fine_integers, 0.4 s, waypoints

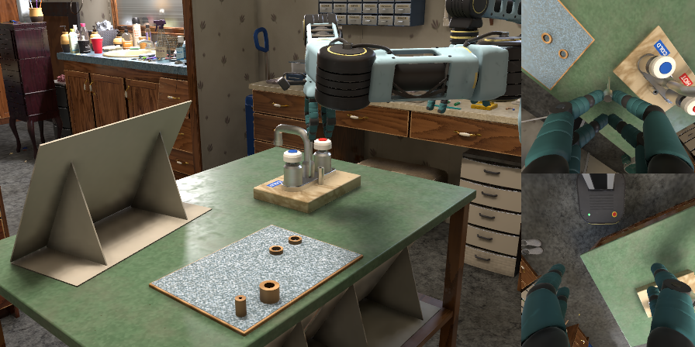R 343 61 1085, 0 0 -100, 0 100 0, 112, tips 19 -66 131, 19 66 131, -19 66 131, -19 -66 131. L 418 386 1041, -1 1 -100, 93 -37 -1, 9, tips 18 12 131, 19 -13 131, -19 -6 128, -19 6 128. Base. Camera -618 1008 1356, 86 -40 -32, -43 -90 -3
34323,6066,108482,-5,-31405,37,11170,1857,-6584,13116,1857,6569,13122,-1857,6569,13122,-1857,-6569,13122,41763,38561,104068,-25892,-17590,78,867,1849,1194,13070,1857,-1293,13103,-1857,-602,12844,-1857,625,12847,0,0,0

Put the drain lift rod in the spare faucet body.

34322,6031,108478,-2,-31389,20,11170,1857,-6583,13117,1857,6567,13123,-1857,6567,13123,-1857,-6567,13123,51635,28612,103307,-26065,-17426,-19,0,1848,368,12767,1857,34,12581,-1857,3,12584,-1857,19,12587,-21,6,1
